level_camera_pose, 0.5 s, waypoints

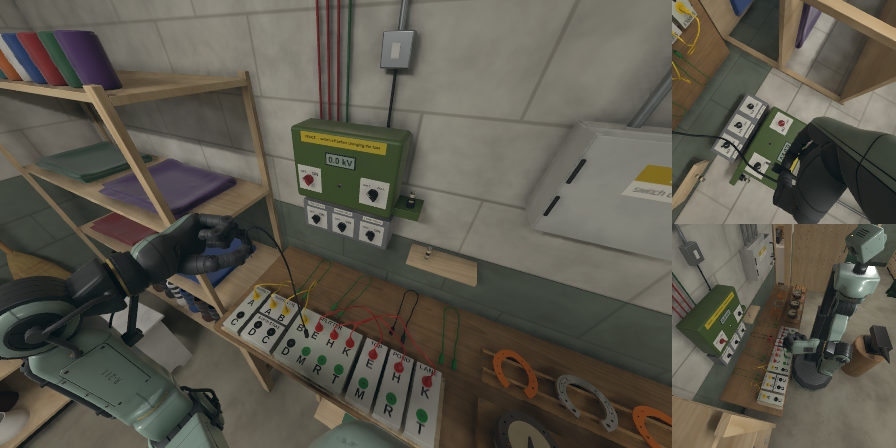R -163 297 316, 95 17 27, -27 0 96, 0, tips 22 46 129, 25 71 132, 8 54 76, -13 52 68. Base. Head -62 38. Camera 839, 0 62 79, 100 0 0
R459574329595517527473500596000t500500500i500500500m500500500r500500500 B500500500 E500500

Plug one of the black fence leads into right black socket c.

R460574327595517524476500597000t505526482i506472479
